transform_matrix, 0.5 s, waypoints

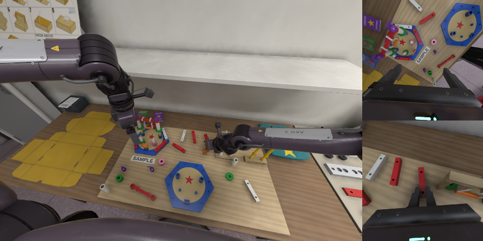R 539 -89 27, 53 21 -82, 37 -93 0, 15. L 403 240 250, 0 0 -100, -87 -50 0, 110. Base. Camera 135 13 621, 68 11 -73, 16 -99 0
right matrix: 0.762 0.369 0.533 0.539 0.304 -0.929 0.209 -0.089 0.572 0.002 -0.820 0.027; gripper: 0.015
left matrix: 0.501 -0.866 0.001 0.403 -0.866 -0.501 -0.005 0.240 0.004 0.001 -1.000 0.250; gripper: 0.110
base: 0.000 0.000 0.000

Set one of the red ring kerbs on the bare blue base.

right matrix: 0.733 0.446 0.513 0.529 0.368 -0.895 0.253 -0.084 0.572 0.003 -0.820 0.078; gripper: 0.000
left matrix: 0.501 -0.866 0.001 0.403 -0.866 -0.501 -0.004 0.240 0.004 0.001 -1.000 0.249
